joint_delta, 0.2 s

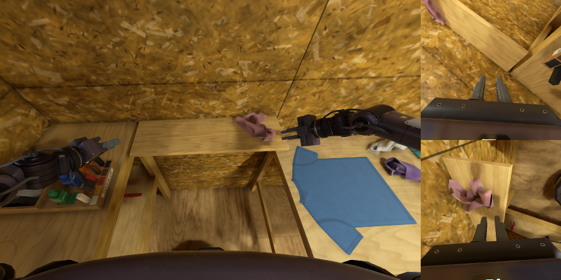R joints 98 70 -121 90 -29 22 -164, 573 -313 1106, 40 52 -75, -86 -7 -51, 16. L joints 41 109 -72 131 -2 -7 -51, 468 332 1184, 78 -28 -56, -12 81 -57, 22. Torso joints 931. Base. Head 0 52. Camera 130 0 1635, 62 0 -79, 0 -100 0

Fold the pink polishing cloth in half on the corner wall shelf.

R486480503471499524524500 L485454502496524492400500 B500500500 E500500
